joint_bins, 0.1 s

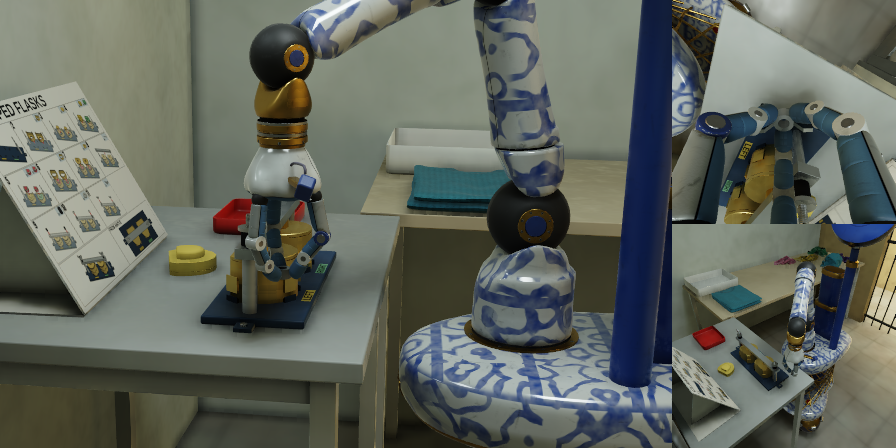R joints -5 6 30 111 -3 65 41, 373 200 95, -1 0 -100, 99 -10 -1, 14, tips 0 -15 146, 13 7 146, -14 7 146. Torso joints 361. Base. Camera 222 1305 420, 8 -97 -24, -100 -8 2

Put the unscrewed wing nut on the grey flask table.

125 134 128 135 124 117 134 0 128 128 128 128 128 128 128 128 128 128 128 128 128
